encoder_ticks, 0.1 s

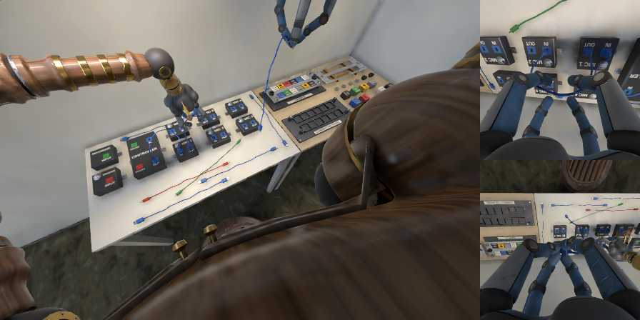R joints 83 108 -60 115 124 -105 -2, 483 -401 527, 0 8 -100, 71 70 6, 12, tips 0 -13 177, 18 -4 178, -5 18 179, -11 0 176. L joints 20 99 -102 102 89 -67 38, 660 -75 196, 14 -14 -98, -70 69 -19, 50, tips 0 35 179, 35 0 179, 0 -35 179, -35 0 179. Torso joints 332. Base. Camera 94 -32 757, 42 -21 -88, -46 -89 0
2994,3272,1371,3360,3456,858,2025,12,0,-13,177,18,-4,178,-5,18,179,-11,0,176,2278,3176,882,3214,3063,1288,2480,50,0,35,179,35,0,179,0,-35,179,-35,0,179,332,0,0,2048

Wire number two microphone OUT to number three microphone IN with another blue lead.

2994,3271,1370,3362,3455,859,2025,0,0,-13,176,10,0,175,0,11,175,-10,0,175,2277,3182,909,3195,3147,1250,2439,50,0,35,179,35,0,179,0,-35,179,-35,0,179,333,0,0,2048
